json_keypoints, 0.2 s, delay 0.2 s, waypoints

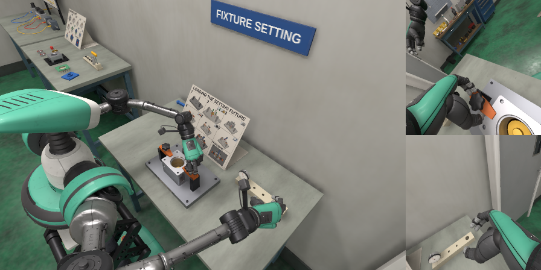R 437 -526 288, 59 49 -64, 64 -76 1, 44, tips 15 17 124, 24 76 125, 7 77 125, -10 40 66, -21 39 59. L 417 -168 152, 1 1 -100, 37 93 2, 49, tips 15 -15 124, 24 -79 125, 7 -79 125, -10 -41 66, -21 -39 59. Base. Camera 8 -691 963, 50 53 -68, 73 -68 0
{"right": {"points": [366.2, -584.5, 364.9, 416.2, -501.2, 287.5, 457.7, -550.5, 288.0], "thumb": [15.0, 17.0, 124.4], "index": [23.5, 76.3, 124.9], "middle": [6.5, 76.6, 125.2], "ring": [-9.8, 40.2, 65.7], "little": [-21.5, 39.2, 59.4]}, "left": {"points": [415.3, -169.9, 271.6, 429.4, -136.5, 152.1, 403.7, -200.4, 151.1], "thumb": [15.1, -14.9, 123.9], "index": [23.6, -78.7, 125.1], "middle": [6.6, -78.8, 125.2], "ring": [-10.0, -40.5, 65.6], "little": [-21.2, -39.2, 59.5]}, "base": [0.0, 0.0, 0.000]}

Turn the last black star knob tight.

{"right": {"points": [365.9, -584.9, 364.9, 415.9, -501.6, 287.5, 457.5, -551.0, 288.0], "thumb": [15.0, 17.8, 124.4], "index": [23.5, 76.7, 125.4], "middle": [6.5, 76.3, 125.3], "ring": [-9.8, 39.8, 65.5], "little": [-21.1, 39.2, 59.4]}, "left": {"points": [414.6, -170.2, 273.6, 403.0, -137.8, 153.6, 427.4, -202.0, 153.6], "thumb": [15.3, -15.1, 123.9], "middle": [6.5, -79.4, 125.1], "ring": [-10.1, -40.6, 65.8], "little": [-20.5, -39.1, 59.3]}, "base": [-0.2, 0.0, 0.001]}
